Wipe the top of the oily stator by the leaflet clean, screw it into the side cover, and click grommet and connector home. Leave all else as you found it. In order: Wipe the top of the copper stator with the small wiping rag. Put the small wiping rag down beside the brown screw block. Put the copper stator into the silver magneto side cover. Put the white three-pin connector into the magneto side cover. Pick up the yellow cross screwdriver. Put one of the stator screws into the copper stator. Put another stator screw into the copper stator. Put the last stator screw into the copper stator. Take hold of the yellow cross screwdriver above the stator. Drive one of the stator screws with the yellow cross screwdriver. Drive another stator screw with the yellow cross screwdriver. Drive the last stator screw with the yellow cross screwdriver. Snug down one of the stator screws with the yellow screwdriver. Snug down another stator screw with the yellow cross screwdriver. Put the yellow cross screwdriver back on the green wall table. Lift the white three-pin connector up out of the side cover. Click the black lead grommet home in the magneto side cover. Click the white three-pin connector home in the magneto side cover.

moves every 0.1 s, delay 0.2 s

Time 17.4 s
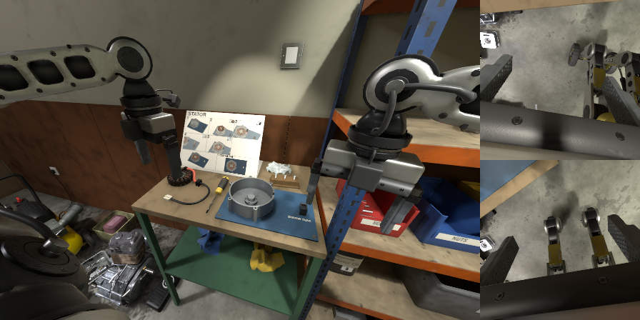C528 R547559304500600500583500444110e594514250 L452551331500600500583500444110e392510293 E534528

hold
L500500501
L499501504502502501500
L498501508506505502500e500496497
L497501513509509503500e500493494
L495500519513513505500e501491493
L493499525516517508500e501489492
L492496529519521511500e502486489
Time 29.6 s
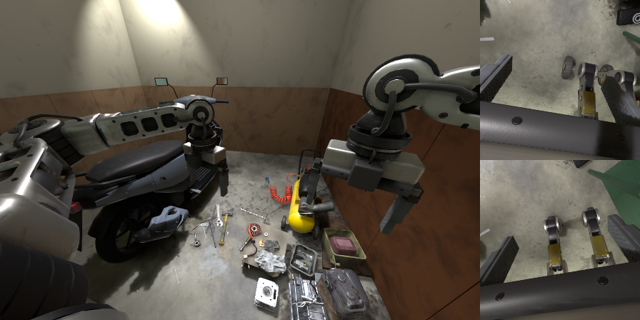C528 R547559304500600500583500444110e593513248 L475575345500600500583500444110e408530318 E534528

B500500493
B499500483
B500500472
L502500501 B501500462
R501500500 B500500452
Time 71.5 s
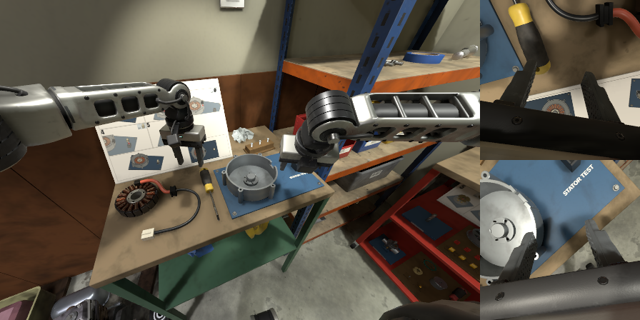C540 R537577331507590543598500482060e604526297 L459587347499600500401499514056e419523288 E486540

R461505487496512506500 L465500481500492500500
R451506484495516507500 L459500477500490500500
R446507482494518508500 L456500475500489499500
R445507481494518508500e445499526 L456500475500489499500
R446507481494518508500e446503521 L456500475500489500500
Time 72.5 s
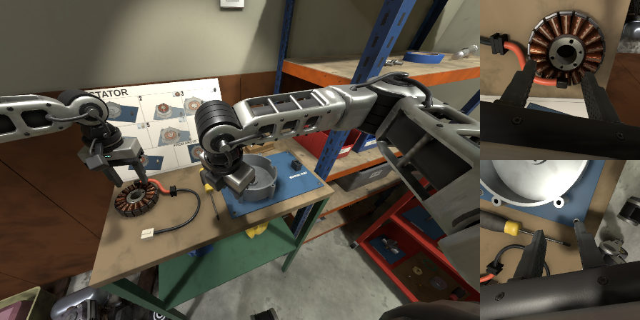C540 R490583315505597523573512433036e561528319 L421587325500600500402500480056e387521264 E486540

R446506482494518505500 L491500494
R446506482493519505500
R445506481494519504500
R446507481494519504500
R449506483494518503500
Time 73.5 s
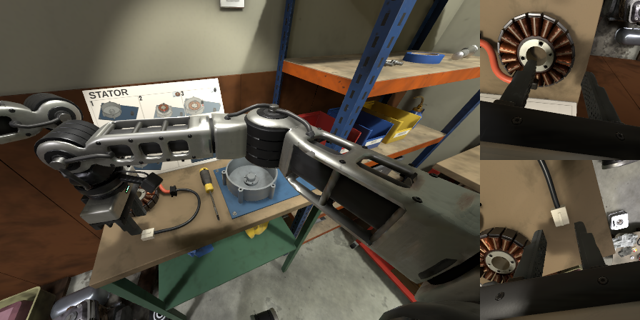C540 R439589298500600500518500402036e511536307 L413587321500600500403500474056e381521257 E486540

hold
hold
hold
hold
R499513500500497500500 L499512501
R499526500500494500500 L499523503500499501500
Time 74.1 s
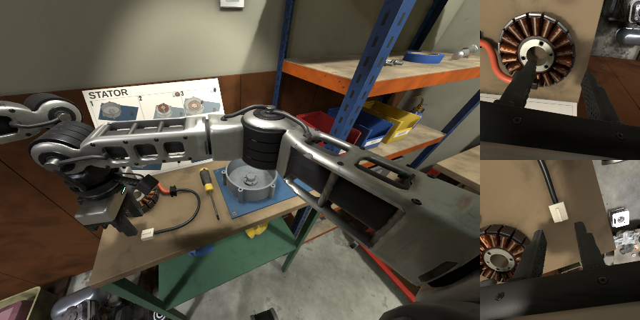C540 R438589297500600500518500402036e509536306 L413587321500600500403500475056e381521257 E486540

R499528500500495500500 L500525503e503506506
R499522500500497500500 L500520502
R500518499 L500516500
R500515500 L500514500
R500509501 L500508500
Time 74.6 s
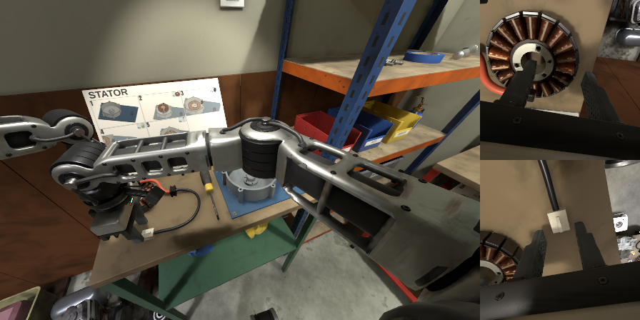C540 R437599297500600500524500403036e509541305 L413595322499600500404499474056e382524259 E486540

hold
hold
R500500499500500500464 L500500500500500500474
hold
hold
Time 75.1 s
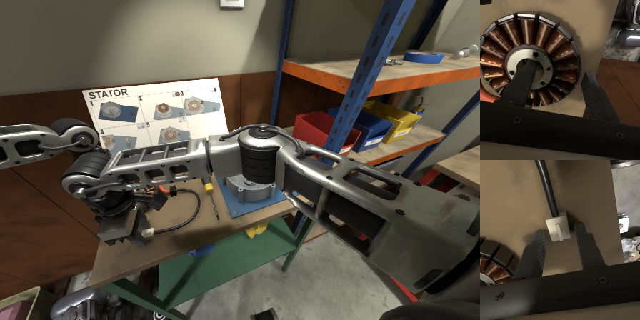C540 R437604297500600500524500403036e509543305 L413599322499600500404499474056e382526259 E486540

hold
R500497500 L500498500
R500484500 L500490500
R501469500 L500480500
R503455501 L501467501
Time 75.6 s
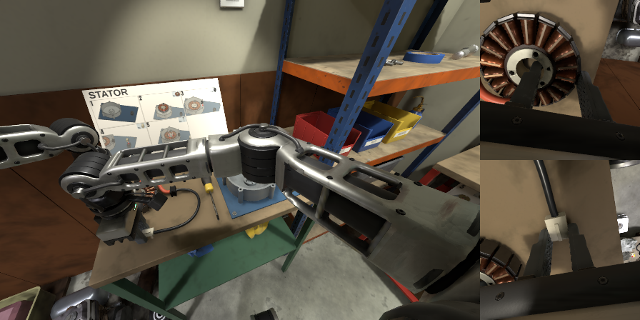C540 R437603297500600500524500403021e509543305 L413599322499600500404499474043e382525259 E486540

R507448501 L502457501
R517450503500498500500 L505455501
R530458505500496500500 L510459502
R542471508500494501500 L520467504500499499500
R550482509500493501500 L529474506e513485513
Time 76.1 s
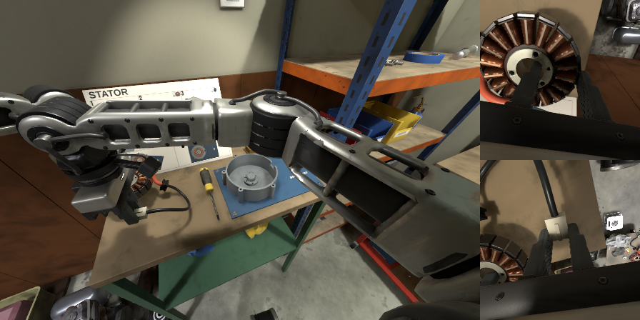C540 R442579298499600500526501404021e512532308 L414582322499600500404499474043e383519258 E486540

R555491510500492500500 L535483507501499499500e516488517
R556494510500492500500 L538491507501498499500e517493519
R555496510500492500500 L539496508e519496520
R555496510500493500500e556496505 L540498508500499499500e521496521
R556497510500493500500e558494501 L540498508500499499500e522498520
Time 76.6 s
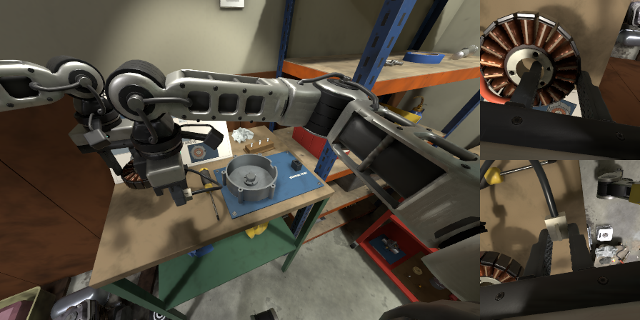C540 R469571303497600501539502408021e537529318 L431573325499600500404499471043e389514265 E486540

R556495510500492500500e558497496 L540497508e524497520
R555495510500492500500e557502491 L540498508501499499500e524497518
R555496510500493500500e557503487 L540498507501498499500e526498518
R555496510500493500500 L540498507e527499517
R555495510500493500500 L539497507500499499500e529499516
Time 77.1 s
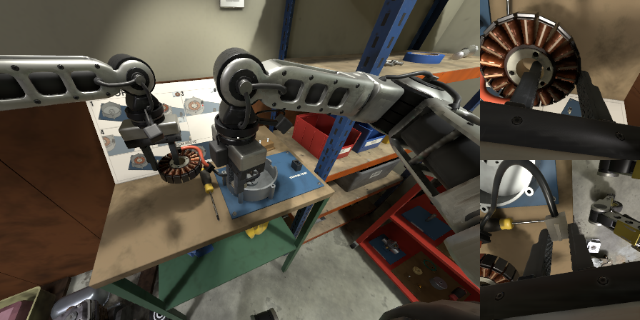C540 R499569309496600501551503414021e568528317 L452573330499600500405499469043e402512276 E486540

R555495510500493500500 L539497508e530500515
R555495510501493500500 L539497508501499499500e531501514
R555495510501492500500 L540497508501498499500e533501513
R555495510501492500500 L540498507e534500511
R555495510500493500500 L539498507500499499500
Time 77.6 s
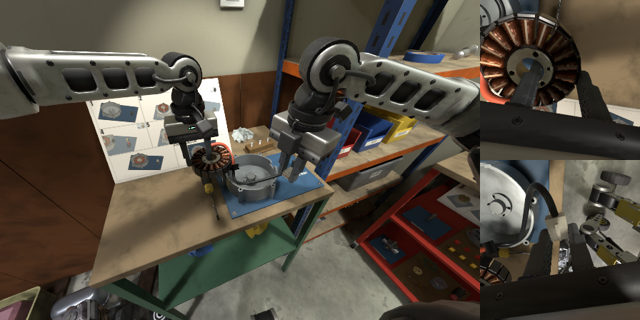C540 R528566314495600501562504422021e597529303 L473573334499600500406499467043e418512284 E486540

R555495510500493500500 L538498507500499499500
R555495510501493500500 L537501508501499499500
R554496510501492500500 L535505507501499499500
R552500510501492500500 L525510505
R547505509501493500500 L515514503
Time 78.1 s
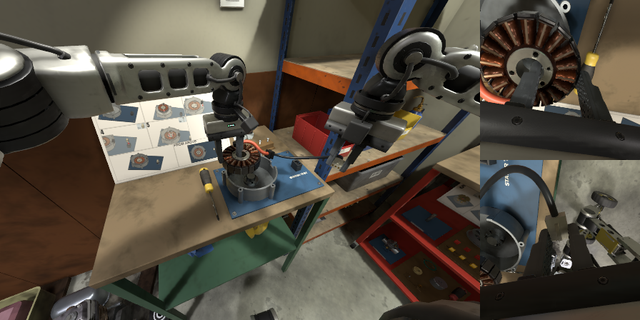C540 R557564319494600502572506431021e616531282 L493574338499600500406499465043e438514289 E486540

R532514506501495500500 L506517502
R517522503 L502518501
R506526501 L500517500
R501524500 L501513500
R500514499 L500506500
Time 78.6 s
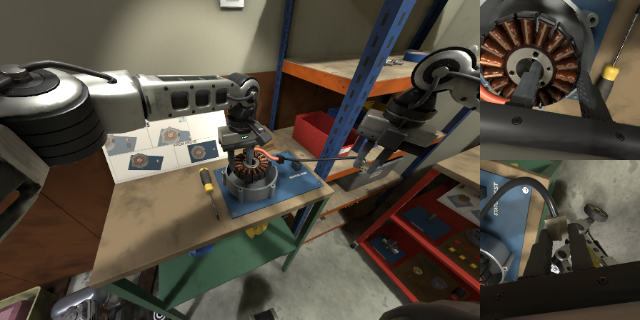C540 R575570323493600502578507438021e623531267 L499583339499600500407499464043e446520291 E486540

R500504499 L500500500501499499500
hold
hold
hold
hold
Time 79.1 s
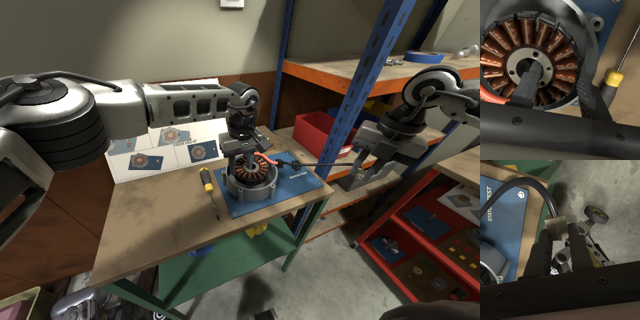C540 R575576323493600502578507438021e623532265 L499587339499600500407499464043e446522291 E486540

R487505504500502500500 L501502502
R473511509500504500500 L502507503501499498500
R460516513500506500500 L501510502
R454517514500507500500 L500508500
R451518515500507500500 L501507499
R453520515501507500500 L501508499
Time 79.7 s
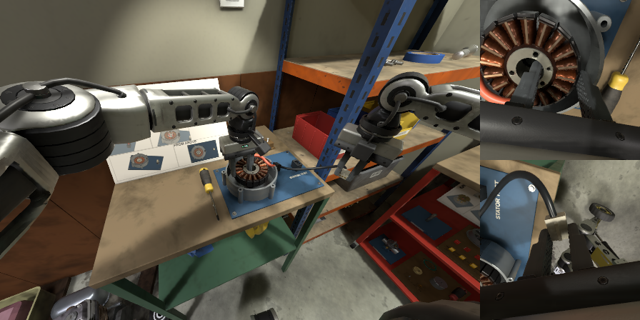C540 R565580326493600502575507434021e620533274 L499590340500600500407500463043e446524291 E486540

R461523513501506500500e476508532 L501506499500498499500
R471525509501504501500 L501503500500497499500
R482525506501502501500 L500500501500501500500
R491526502 L499500502500505500500
R496524501 L499500501501503500500
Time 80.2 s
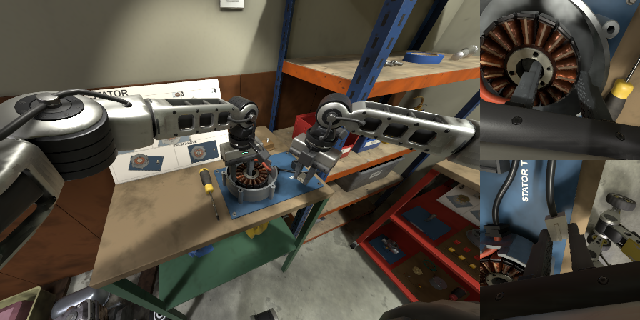C540 R543592333494600503567507426021e608539293 L500595339501600500408501462043e447526292 E486540

R499521500500500500500 L500499500501499499500
R500513500 L500499500501498499500
hold
hold
hold
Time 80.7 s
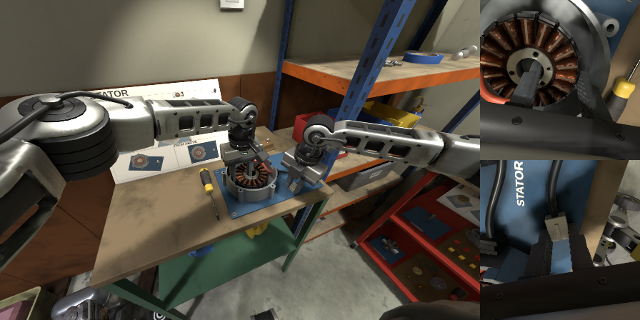C540 R541603334494600503566507425021e606543295 L500595340500600500407500464043e447527292 E486540

R500503500500500501515 L500501500500500500510
hold
hold
hold
R501494500 L500494500
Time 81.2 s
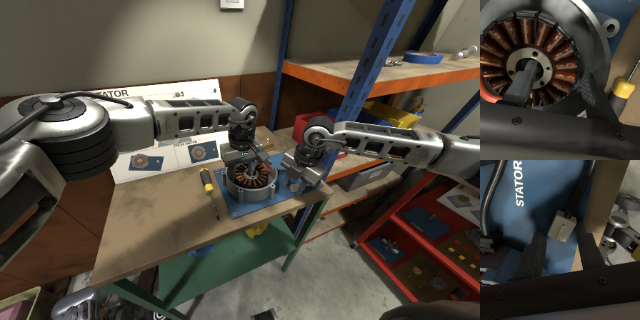C540 R541603334493600504566507425036e606543295 L500595340500600501407500463053e447527292 E486540

R501483500 L500484500
R500470501 L500472500
R499461500 L500464500
R500461500 L500464500
R500470500 L500472500
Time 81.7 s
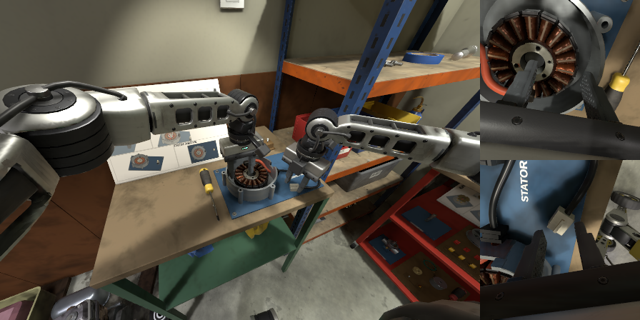C540 R541597334493600504566507425036e606541295 L499589340500600501407501463053e446523292 E486540

R500482500 L500483500
R500492500
L500499500
hold
hold
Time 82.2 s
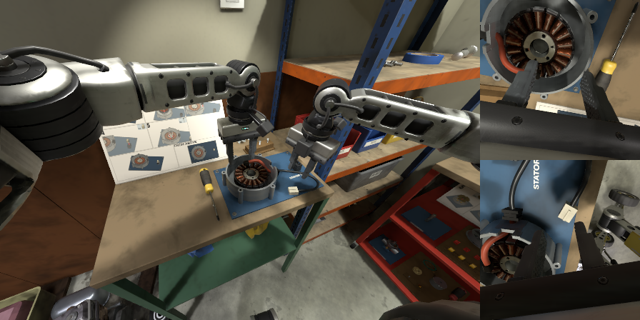C540 R541583334493600504566507425036e606538295 L500576340500600501407501463053e446517291 E486540

B500500503
B500500514
B500500531
R499500500 B500500547
R498500500 L498500500500499500500 B500500557
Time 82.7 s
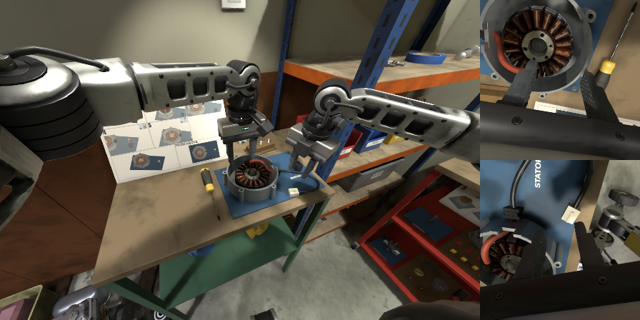C540 R541583334493600504566507425036e606538295 L500577340500600501407500463053e446517291 E486540

B500500558
B500500551
B500500536
R501500500 B500500517
R502500500 L502500500
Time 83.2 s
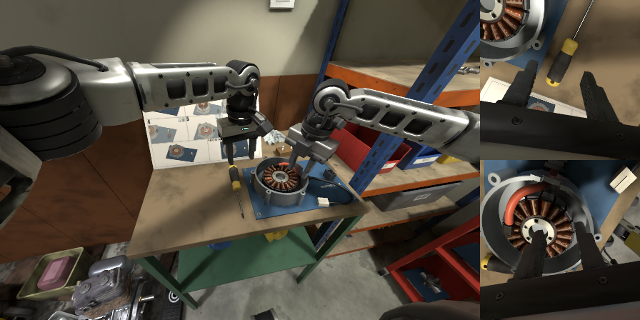C540 R540583334493600503566507425036e606538296 L499577340500600501407501463053e446517291 E486540

hold
hold
hold
R498499517500489499488 L501512506500508500503
R497498535501478498500 L502523512500516500500
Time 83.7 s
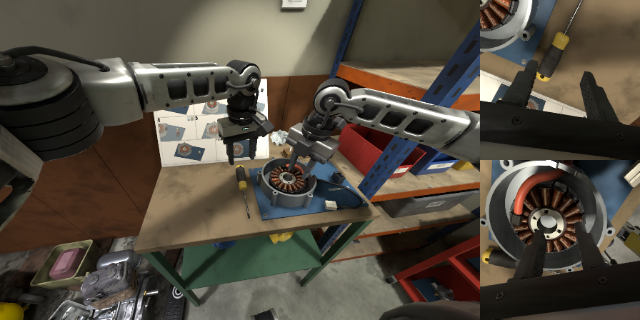C540 R541583334493600504566507425036e606538295 L500577340500600501407500463053e446517291 E486540

R495499547501470497500 L502529511499518500500
R496499551501467497500 L501525506500516500500
R501501554501464497500 L500515502500510500500
R507504554501463497500 L500505501
R515507552501463497500
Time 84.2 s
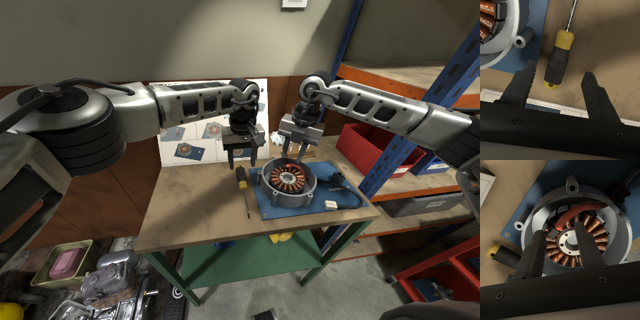C540 R539583352495600502590505456025e596538304 L500587343500600500401500485056e450525291 E486540

R521509548500464497500 L500500500
R522509538500470498500
R518508527501478499500
R511505515501488499500
hold
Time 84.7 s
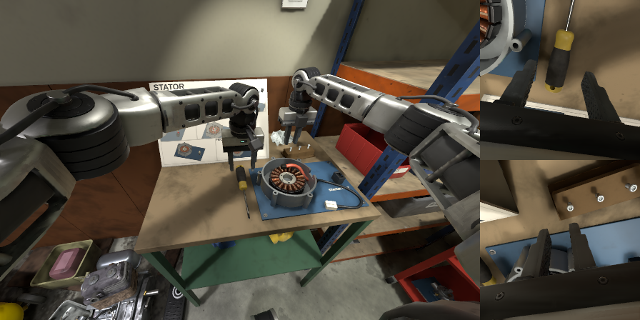C540 R547586377499600499598501518024e580537313 L500588344500600500401500488056e451526291 E486540

hold
hold
R501501500501515500500 L501512497
R501503499501528500500 L501525495500499501500
R501508499500526500500 L500529495
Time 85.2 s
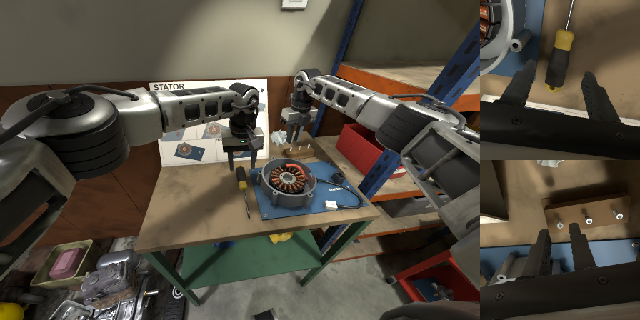C540 R550588381500600500596500529024e577537315 L500588344500600500401500488056e451526292 E486540

R500513499500516500500 L500525497
R500516500500508500500 L500523499
R500516500 L500520500
R500511500 L501512500
R500504500500499500476 L500504500501500500460
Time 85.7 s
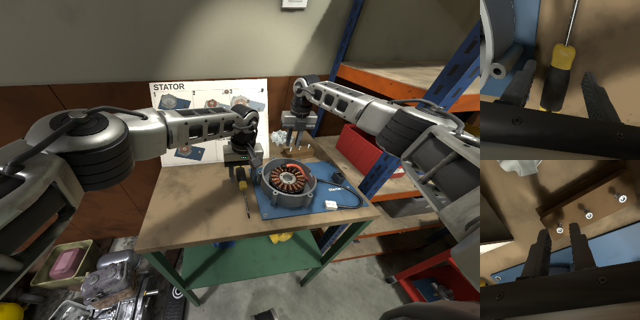C540 R550592381500600500600500494024e578539314 L500601342499600500401499487056e451532292 E486540

R500500500 L500502500501500500460
L499502500500500500460
L500500500500500500490
R500498500 L500498500500500500490
R500488500 L500484500500500500490
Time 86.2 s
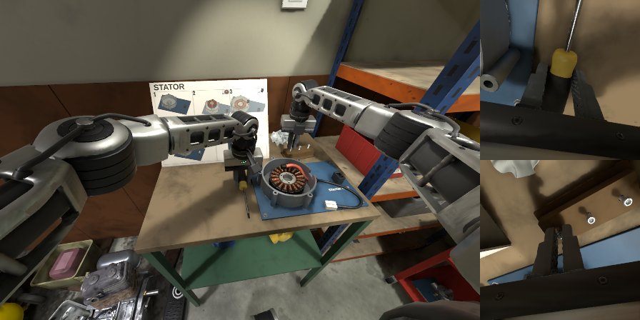C540 R550595381500600500600500494008e578541314 L500604342500600501401500487030e451534292 E486540

R499477499 L499467500
R494472492 L496454497500501499500
R488475483 L493452494501504497500
R479478471 L492460492506514490500
R475481460500498500500 L492470490511524484500
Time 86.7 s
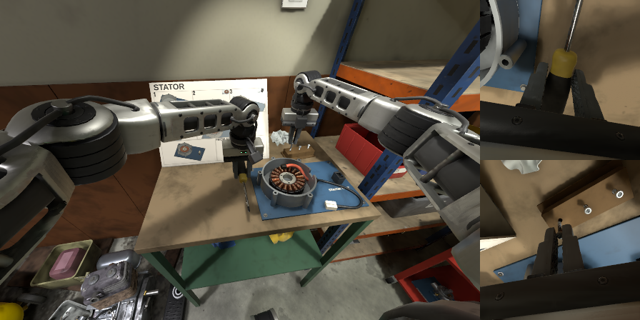C540 R549587379500600501600500494008e579537314 L500593341500600501401500488030e448527292 E486540

R480485451500486500500 L489476488515528482500
R489489446499471501500 L488478487518528483500
R499494443499460501500 L487479485520528484500
R504499446499455500500 L486479484522527485500
R504511460499457499500 L486478484524525486500
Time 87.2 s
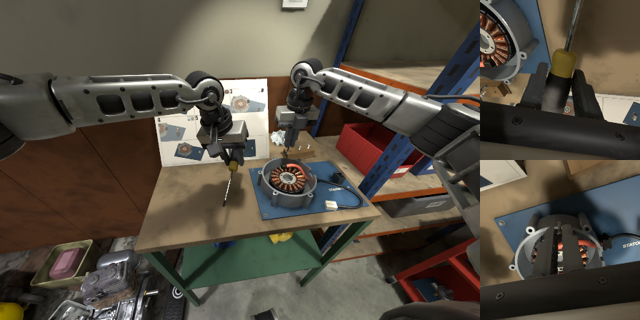C540 R539578358500600502599500515008e591536308 L495576336529594517407523530030e419520287 E486540

R503520477499464500500 L486478484525524487500
R501516491498479500500 L485478484527523488500
R501506498499492500500 L485478485528520489500
L488482488524515492500
L492488492517510495500
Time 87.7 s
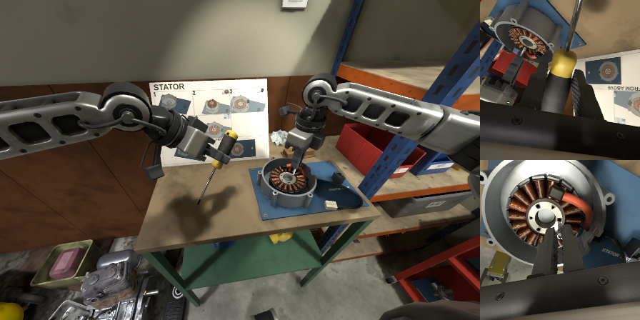C540 R541583340500600500570500572008e601538300 L487564328562571534438517577030e391528271 E486540

L496494496509505498500
R500500500
hold
hold
hold
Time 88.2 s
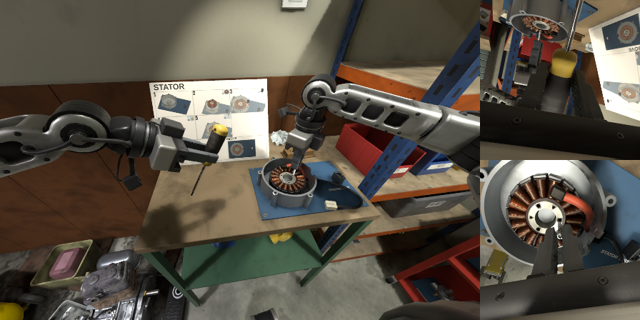C540 R541583340500600500568500573008e601538300 L483558324573555540452499588030e383534261 E486540

hold
R500500501
R500502501
R500504500
R500506500
R500505500
R500505500
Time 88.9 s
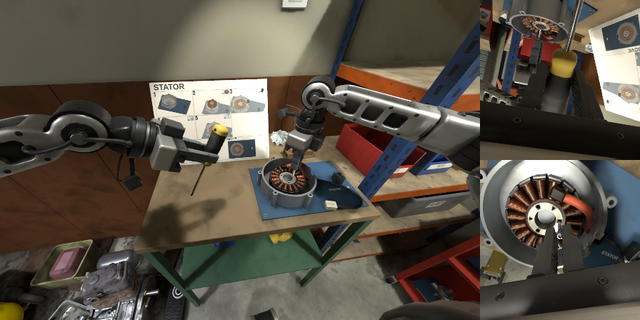C540 R541584340500600500568500573008e601538300 L483559324573555540452500588030e383534261 E486540

L500500500
hold
hold
R501500500e502496499
R501497500 Le499497500
R500496500
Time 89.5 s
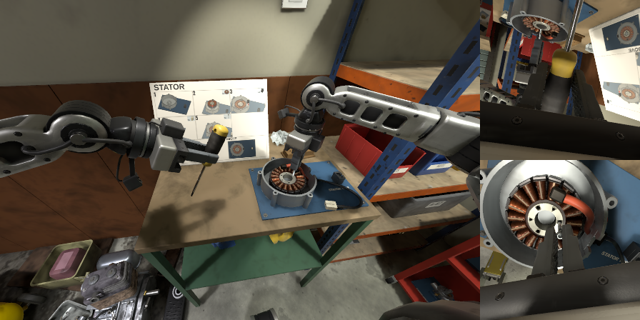C540 R541584340499600501568500573008e601539301 L483559324573555540452500588030e383534261 E486540

hold
R500499500
hold
hold
hold
hold
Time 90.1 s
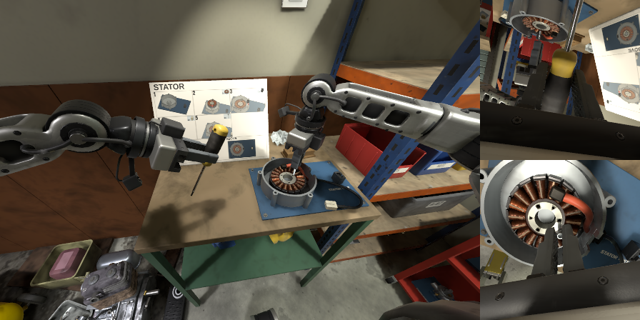C540 R541583340500600500568500573008e601537301 L483558324573555540452500588030e383533261 E486540

R500501499
R500502499
R500504500
R500505500
R500506500
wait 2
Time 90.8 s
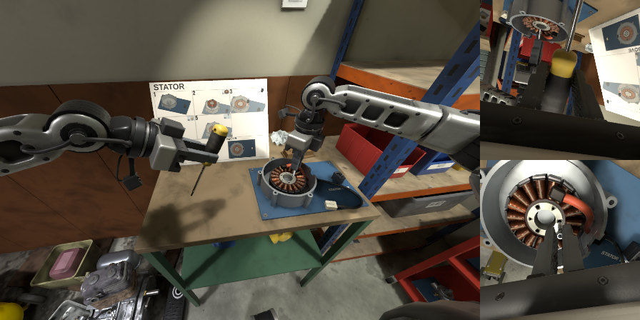C540 R541584340500600500568500573008e601537300 L483558324573555540452500588030e383533261 E486540

hold
R500500500
R500497500
R500496500
hold
hold
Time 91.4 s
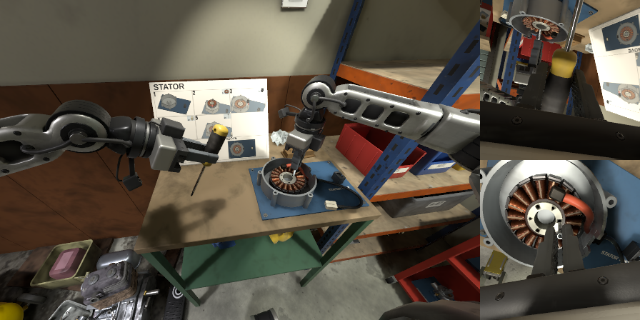C540 R541583340500600500568500573008e601537300 L483559324573555540452500588030e383533261 E486540

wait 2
R500500499
R500502499
R500504500
R500505500
R500505500
hold
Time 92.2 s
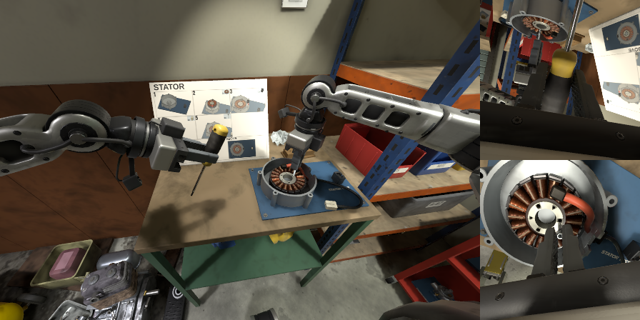C540 R541584340500600500568500573008e601537300 L483558324573555540452500588030e383533261 E486540

hold
R500500500
R500497500
R500496500
hold
hold
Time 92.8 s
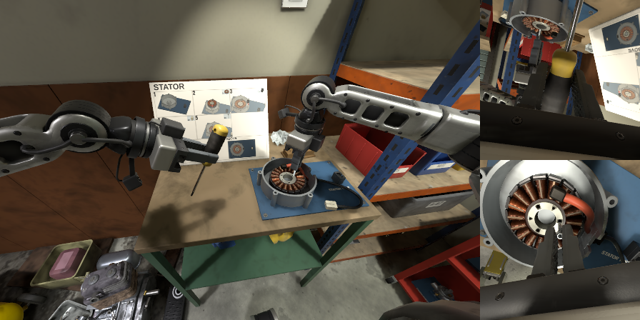C540 R541584340500600500568500573008e601537300 L483559324573555540452500588030e383533261 E486540

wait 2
R499500501
R499502501
R499504501
R500505500
R500505500
